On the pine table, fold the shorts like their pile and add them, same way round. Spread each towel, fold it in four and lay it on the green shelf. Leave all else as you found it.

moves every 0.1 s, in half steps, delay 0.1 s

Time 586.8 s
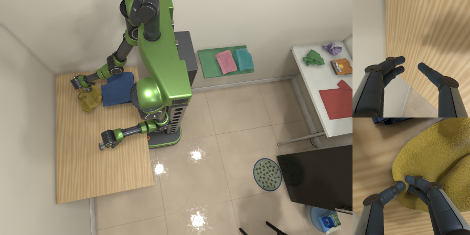C572 R347876425499600497500497400000t500480643i512496643m488497644e422780426 L405833296442579480575561525026t500522645i512479647m488479646e503790335

R503476495498500500500
R503468493496502501500
R503464493494506499500
R501462494490510500500
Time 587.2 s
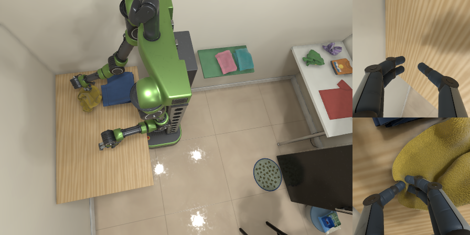C572 R347874424499600496499496400000t500480643i512496643m488497644e424781427 L405833296442579480575561525026t500522645i512479647m488479646e503790335

R501462494488512500500
R501462494488514500500
R498462492488514502500
R498460492488514502500
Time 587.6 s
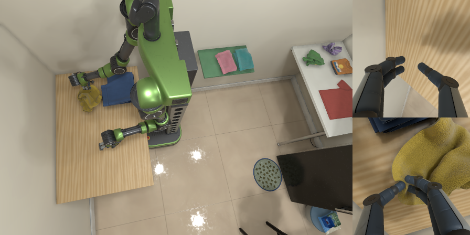C572 R347868423499600490494490401000t500480643i512496643m488497644e427782428 L405833296442579480575561525026t500522645i512479647m488479646e503790335

R500462490488514500500
R500464492488514500500
R500468492490514500500
R499472494490512502500m500481488
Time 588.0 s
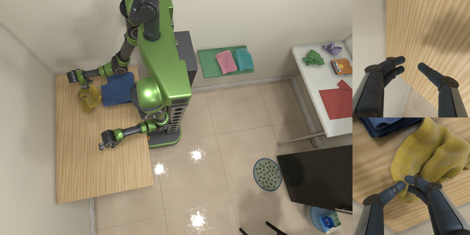C572 R347862421497599485487484402000t500480643i512496643m488497644e428783429 L405833296442579480575561525026t500522645i512479647m488479646e503790335

R499480494
R500488498496504501500
hold
hold
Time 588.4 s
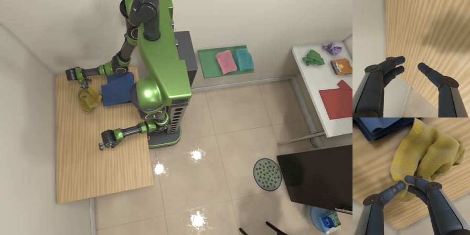C572 R346858420495598480481480404000t500480643i512495643m488497644e429784430 L405833296442579480575561525026t500522645i512479647m488479646e503790335

hold
R502498500
hold
R502496500498502500500
R499482496493506504500
R496466491485512505500
